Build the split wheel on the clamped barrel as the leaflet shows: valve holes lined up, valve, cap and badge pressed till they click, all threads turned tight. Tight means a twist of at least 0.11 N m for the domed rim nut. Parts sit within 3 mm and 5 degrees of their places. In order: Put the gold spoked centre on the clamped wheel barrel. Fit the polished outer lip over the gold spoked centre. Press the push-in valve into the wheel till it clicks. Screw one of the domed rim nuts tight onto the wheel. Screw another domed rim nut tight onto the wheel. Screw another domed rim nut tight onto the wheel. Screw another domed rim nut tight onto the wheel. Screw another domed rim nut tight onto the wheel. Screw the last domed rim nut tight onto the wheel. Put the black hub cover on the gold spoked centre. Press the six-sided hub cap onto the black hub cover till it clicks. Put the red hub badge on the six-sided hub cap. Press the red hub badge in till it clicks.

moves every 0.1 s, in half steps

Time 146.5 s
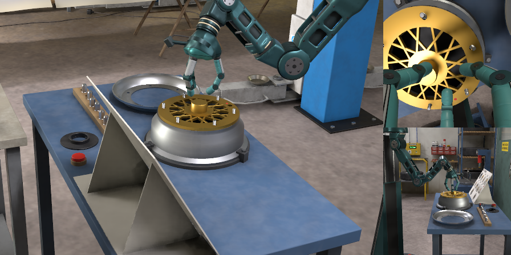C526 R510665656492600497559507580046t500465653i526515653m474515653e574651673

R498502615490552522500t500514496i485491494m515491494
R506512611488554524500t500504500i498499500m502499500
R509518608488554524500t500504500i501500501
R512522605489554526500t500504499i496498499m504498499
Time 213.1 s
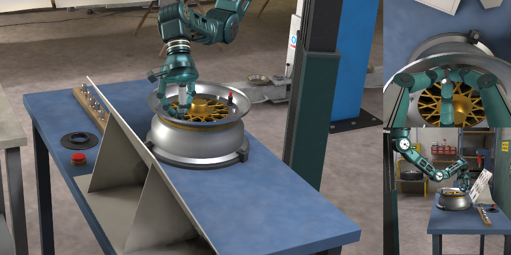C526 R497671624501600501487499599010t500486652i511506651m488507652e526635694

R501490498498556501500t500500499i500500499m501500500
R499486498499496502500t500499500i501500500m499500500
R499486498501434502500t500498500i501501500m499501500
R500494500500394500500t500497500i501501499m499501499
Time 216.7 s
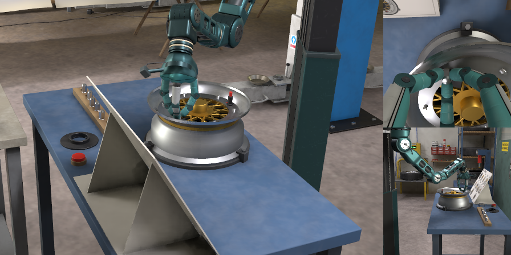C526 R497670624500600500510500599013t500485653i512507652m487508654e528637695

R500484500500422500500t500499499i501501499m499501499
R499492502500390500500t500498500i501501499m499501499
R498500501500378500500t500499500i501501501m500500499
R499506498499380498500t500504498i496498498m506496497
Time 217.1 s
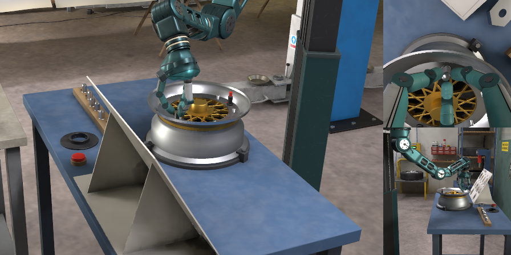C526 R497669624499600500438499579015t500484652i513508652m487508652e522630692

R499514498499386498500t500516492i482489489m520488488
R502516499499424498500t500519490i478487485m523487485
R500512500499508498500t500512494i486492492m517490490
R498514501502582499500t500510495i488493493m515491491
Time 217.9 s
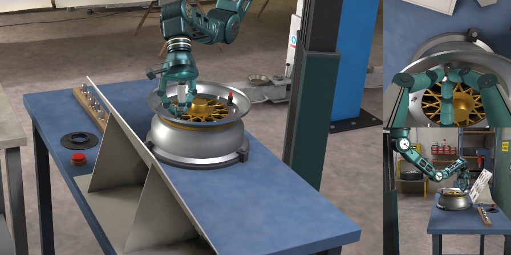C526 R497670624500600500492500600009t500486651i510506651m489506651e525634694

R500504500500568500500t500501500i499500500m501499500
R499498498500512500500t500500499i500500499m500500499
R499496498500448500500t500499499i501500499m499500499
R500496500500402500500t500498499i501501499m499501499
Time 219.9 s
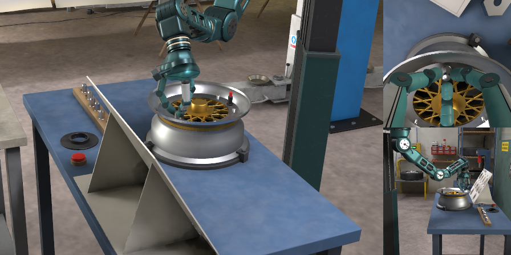C526 R497669624499600501453499588016t500483652i513507651m486508651e523632693

R498506499499382498500t500503500i499499501m502499501
R499514498499388498500t500504501i498499501m503498501
R500514500499440498500t500502499i497498498m504498498
R501508502500526500500t500505497i494496496m507496496
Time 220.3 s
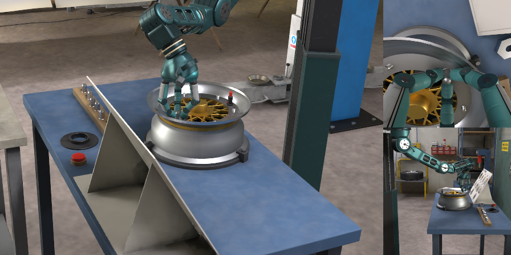C526 R497671623500600500413500549012t500485652i512507652m487507652e517619687

R499504502500592500500t500508496i491495495m511494494
R501502502500618500500t500509497i491495496
R501502502500626500500t500510497i490494496m511494495
R500502500498626501500t500510496i489494495m512493494
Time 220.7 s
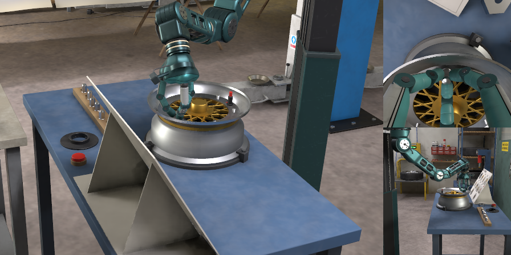C526 R497671624501600501477499597010t500486652i511506652m488507652e523633693

R500498500498604501500t500506497i494496497m507496497
R502492499499556502500t500500499i500500499m501500499
R499488498t500499499i501501499m499500499
Rt500498499i501501499m499501499
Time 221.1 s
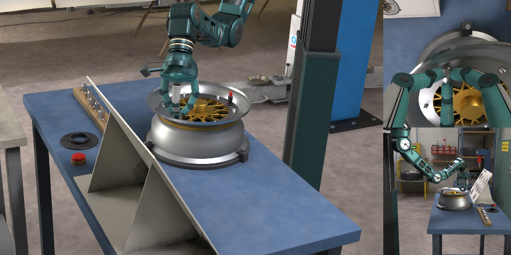C526 R497670623500600500512500599013t500485652i512507651m486508652e528637695

R500494500t500498500i501501499m499501499
Rt500497501i502501500m498501500
Rt500497500i503502500
Rt500497500i504502501m497502500
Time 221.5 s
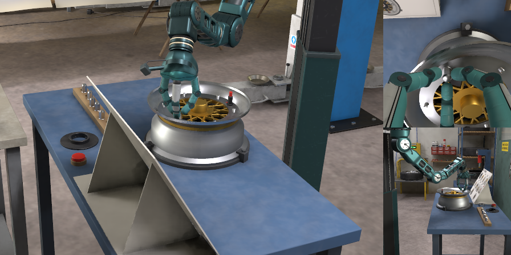C526 R497669624500600500512500599019t500482652i514508651m485509652e528637695

Rm498501500
R501502502i503501501
Rm499501501
R500502500
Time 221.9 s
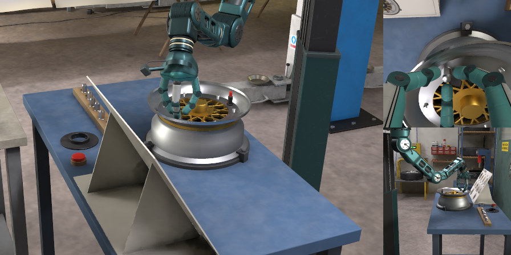C526 R497670624500600500512500599023t500480652i517510652m483510652e528637695

hold
hold
R500498500500452500500
R501496502500404500500
R498496501499378498500
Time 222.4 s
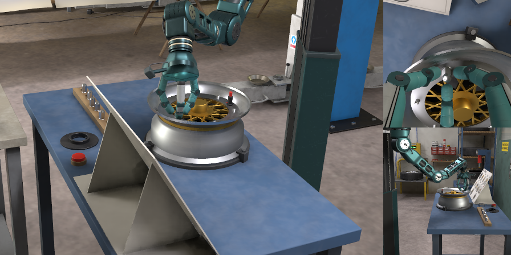C526 R497670624499600501480499598024t500480652i517510652m482510653e525635694

R498498499499376498500t500502501i498499501m503498500
R498506499499382498500t500504501i497498501m505497500
R501514498499392498500t500505500i496498500
R502512499499456498500i496498499m503498499
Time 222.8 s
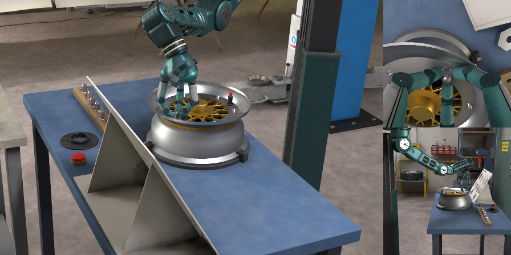C526 R497671624500600501414499551016t500484653i514508653m486508653e517621687

R500504500500544500500t500510495i488493493m512493493
R499504502500602500500t500517490i479488486m522487485
R501500502498620501500t500522487i475486482m526485481
R501500502498624501500t500524486i473484479m529483478
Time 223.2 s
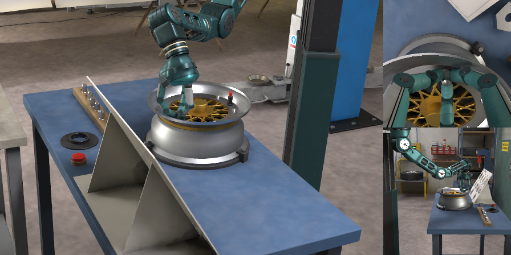C526 R497672624500600501450500587009t500487651i510506651m489507651e522631693

R502498499500624500500t500524485i472484478m529483477
R502492499500592500500t500512494i486492491m515491491
R502486499498544501500t500499500i500500501m500500501
R500482500498480501500t500499500i501501500m499501500
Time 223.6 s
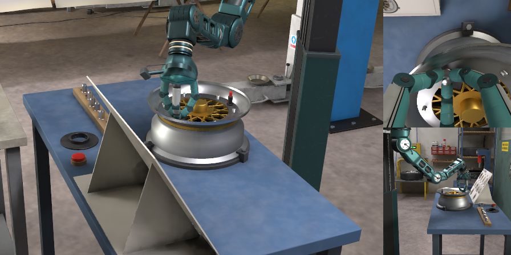C526 R497672624501600500512500599011t500486652i511506651m488507652e528638695

R500482500500424500500t500498499i501501499m499501499
R501492502501388502500t500498500i501500499m499501499
R500500500500378500500t500498501i502501501m499500501
R499506498499380498500t500502501i499499502m502499501
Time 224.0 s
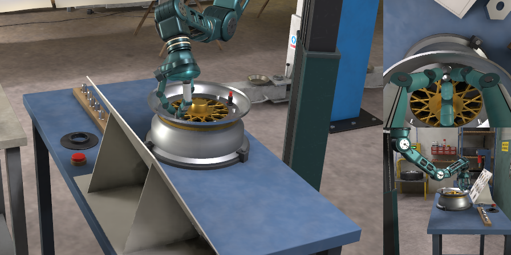C526 R497669624499600500447499585015t500484652i513507651m486508652e522630692

R498514499501386498500t500503501
R500516500499424498500t500509496i489494494m511493494
R501508502499508498500t500520488i476486482m525486482
R501504502500582500500t500522486i473485478m529483477
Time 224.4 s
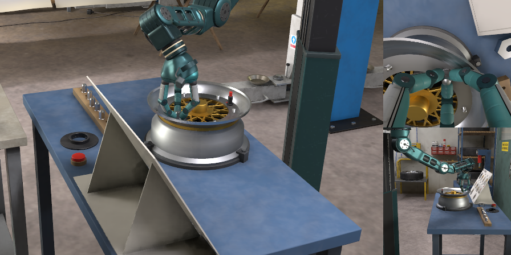C526 R497671623500600500415500553010t500487651i510506651m488507652e518622688

R501502502500616500500t500517490i479488485m523486483
R501502502500624500500t500519488i477487482m526485481
R501502502500626500500t500521487i474485480m528484479
R502498499498610501500t500514492i482490488m519489487
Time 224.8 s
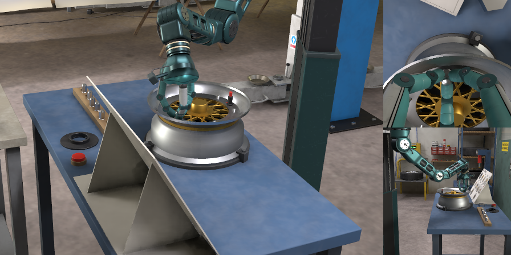C526 R497672624501600501483499599009t500487651i510506651m489507651e525635694

R502492499498566501500t500503499i496497498m505497498
R502486499498510501500t500499500i501500500m499500500
R502484499501454502500t500499500i501501500m499501500
R500486500501416502500t500498499i501500499m498501499
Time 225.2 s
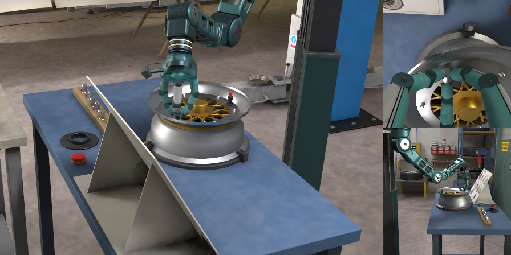C526 R497670624500600500497500600013t500485652i513507652m487508652e527636695

R498494501500398500500i501501499m498501499
R498502501499392498500t500497500
R498512499499392498500t500497501i504502501m497502501
R499518498499406498500t500501502i499499502m501499502
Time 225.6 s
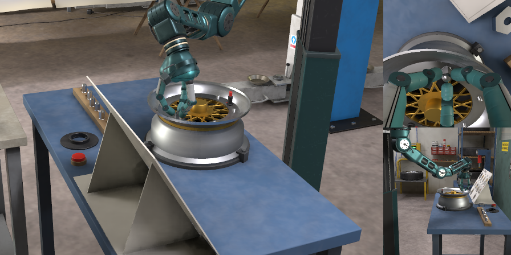C526 R497670624500600501430499571017t500482651i514508651m485509651e519626690

R502512499498444499500m502499501
Rt500504500m503498500
R501500502500498500500t500506500i501500500m505497500
hold
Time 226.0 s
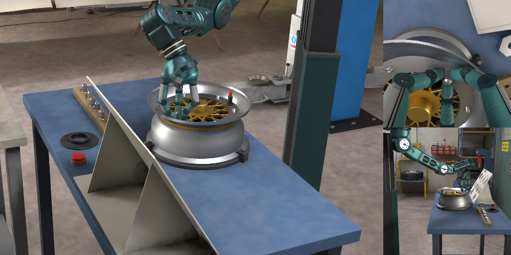C526 R497672624500600500414501552013t500485653i513507653m487508653e517622688

Rt500502499i497498499m502499499
Rt500513492i482489489m516491489
Rt500521487i472484480m526485480
Rt500523486i471483478m528484478
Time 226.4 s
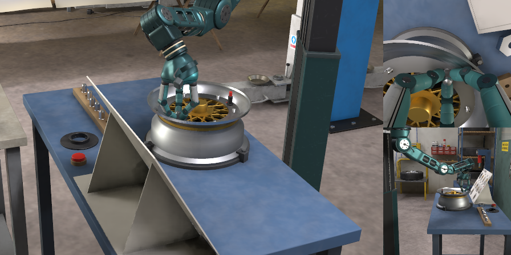C526 R497672624500600500414500552009t500487652i511507652m489507652e518622688

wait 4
R498496501
hold
hold
R499496502500504500500t500523485i471483477m529484477
R499496502500514500500t500524484i470483476m530483476
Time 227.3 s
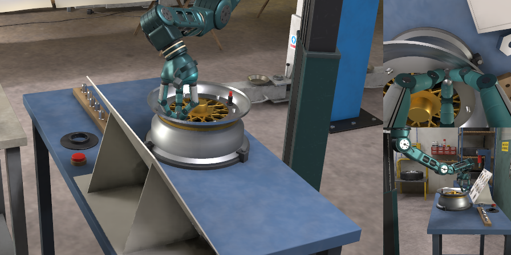C526 R497672624501600500416500554009t500488652i511506652m489506652e518622688

R498496501500528500500t500527482i467481472m533481472
R498496501500544500500t500530479i464479467m536480467
R499496502499554502500
R499496502499558502500
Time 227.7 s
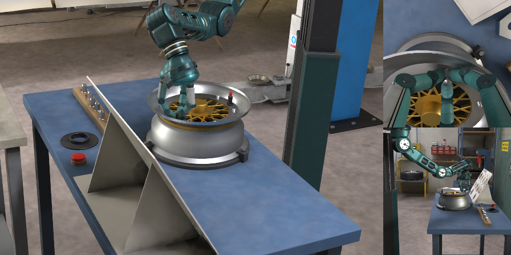C526 R497672624500600500436500577008t500488652i511506652m489506652e520628691

R498496501500560500500
R498496501500560500500
R499496502500554500500
R499496502498540501500
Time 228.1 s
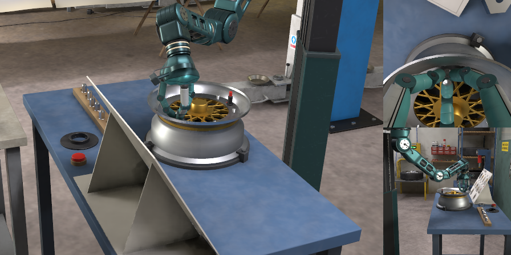C526 R497672624501600500470500595008t500488652i511506652m489506652e524634694

R501500502500496500500
hold
hold
hold
hold
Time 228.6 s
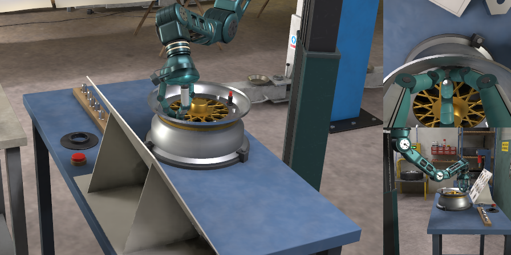C526 R497672623500600500465500594008t500488651i511506652m489506651e524634694

R499498502500502500500
R499498502500510500500
R498498501500522500500
R498498501500532500500
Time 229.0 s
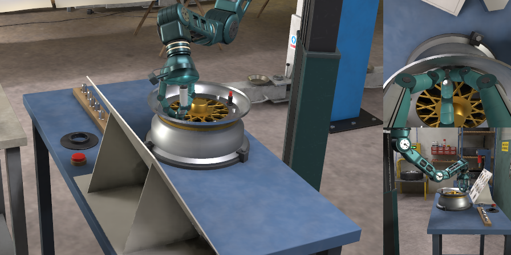C526 R497672623501600500475500597008t500488651i511506652m489506652e524634694

R499498502500536500500
R501498502501536502500
R500498500501536502500
R500498500500536500500
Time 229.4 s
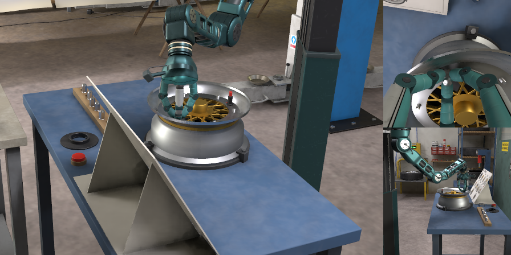C526 R497672623500600500499500600008t500488651i511506652m489506652e527637695

R499498502498534501500m536480466
R501498502498524501500
R500498500500514500500
hold
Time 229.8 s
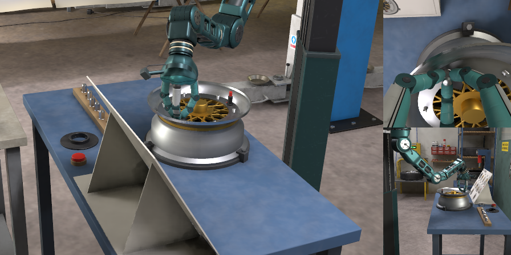C526 R497672623500600500512500599008t500488651i511506652m489506652e528638695

hold
R499498502500502500500t500526483i468482474m532482473
Rt500512494i485491491m515491491
R499496502500502500500t500499500i500500501m500500501
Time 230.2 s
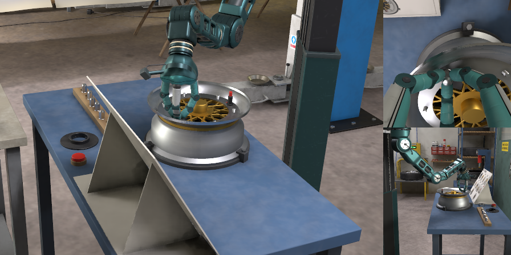C526 R497672623500600500512500599010t500487652i511506652m488507652e528638695

R499490502t500499500i501500500m499500500
R497468503498500501500t500499499i501501499m499501499
R490444509495498504500t500503499i499499499m502499499
R468440532481494512500t500500499i501500499m500500499
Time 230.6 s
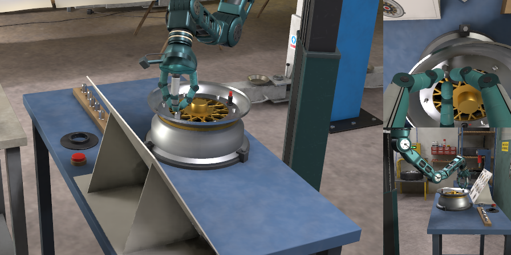C526 R495664625498600497511504599011t500487652i512507652m488507652e527637695

R444452558467492522500t500495500i505503500m496502500
R429472577459490531500t500494501
R424486583461486537500t500495501i505503501m496502501
R423500585476486532500
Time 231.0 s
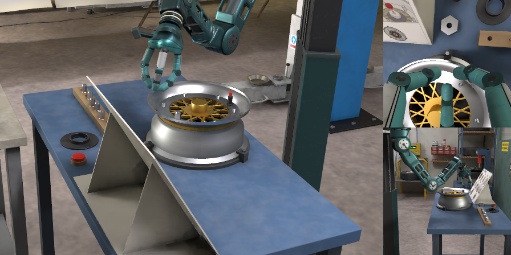C526 R480658639478592469498532595022t500481652i517510652m484509652e527649711

R420506582493486527500
R419514578504486520500
R419520578511486516500
R419526580514488513500
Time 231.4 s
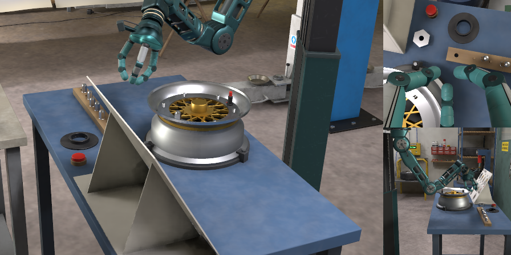C526 R463661656469590469485527595024t500480652i518510652m483510653e523652722

R421530579515488508500
R423536577522490496500
R423540573528492483500
R429544565533494471500
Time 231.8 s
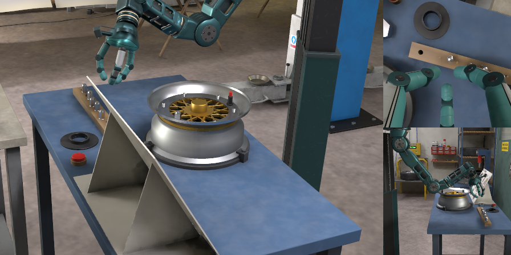C526 R447669672476595482479513597024t500480652i518510652m483510653e512647726

R437550556533494463500
R449552546527494465500
R461556538521494471500
R479554527511496482500
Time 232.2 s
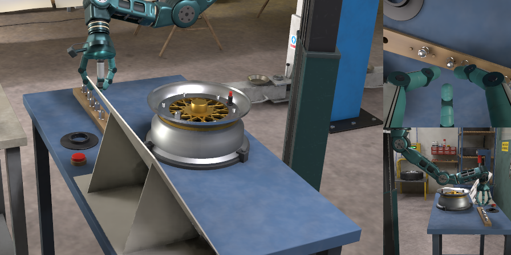C526 R438680681499600499476501597024t500480652i518510652m483510653e496632724

R493546512504496493500
R501532504
R500512500501500502500
hold
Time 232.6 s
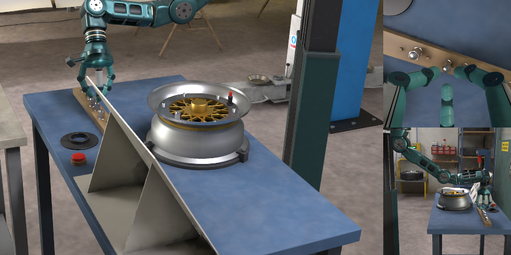C526 R437686682500600500475500597024t500480652i518510652m483510653e494629724

hold
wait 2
R502500499
R501502498
hold
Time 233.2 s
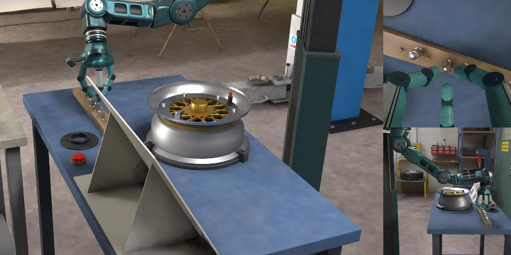C526 R438686682500600500475500597024t500480652i518510652m483510653e494630724

hold
hold
R500508500
R498520499
R498526499500498500500
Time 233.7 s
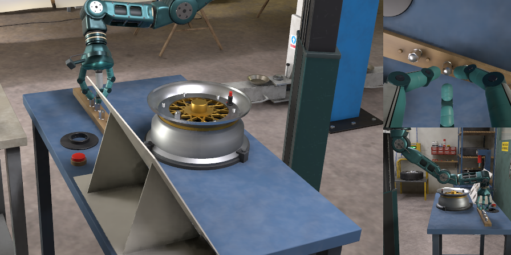C526 R438688682500600500475500597024t500480652i518510652m483510653e494629724

R498526499
R500524500
R500518500
R501510502
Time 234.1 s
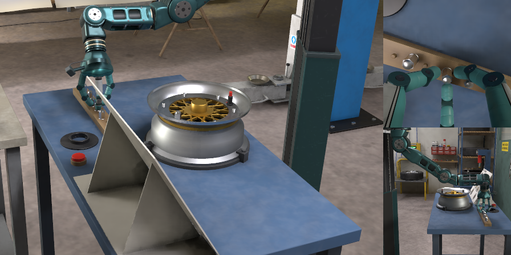C526 R437693682500600500474500597024t500480652i518510652m483510653e493628723

hold
hold
Rt500503500i498499500m503498500
Rt500505500i496498500m505497500
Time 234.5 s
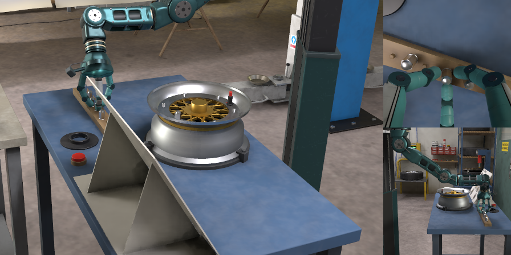C526 R437693682500600500474500597021t500481652i517510652m484509653e493628724

Rt500505500
Rt500505500i496498500m505497500
Rt500500499i496498500m501500500
R500500500t500499499i498499500
